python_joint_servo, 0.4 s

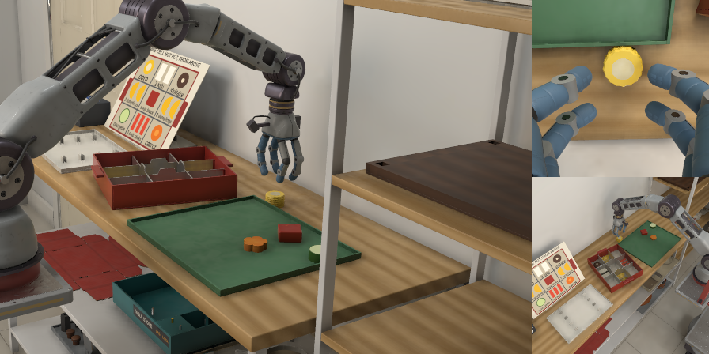R joints -7 50 66 0 64 -82, 1004 90 85, 0 0 -100, 1 100 0, 46, tips 18 -31 147, 18 31 147, -18 31 147, -18 -31 146. Torso joints 345. Base. Camera -50 -1326 657, 55 77 -31, 82 -57 4
arm.servo_j([-0.128, 0.879, 1.147, -0.002, 1.121, -1.428])
arm.gripper.move(0.046)
arm.move_thumb(0.018, -0.031, 0.147)
arm.move_index(0.018, 0.031, 0.147)
arm.move_middle(-0.018, 0.031, 0.147)
arm.move_ring(-0.018, -0.031, 0.146)
torso.move(0.345)
base.move(0.000, 0.000, 0.000)

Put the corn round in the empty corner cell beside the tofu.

arm.servo_j([-0.134, 0.906, 1.185, -0.003, 1.056, -1.423])
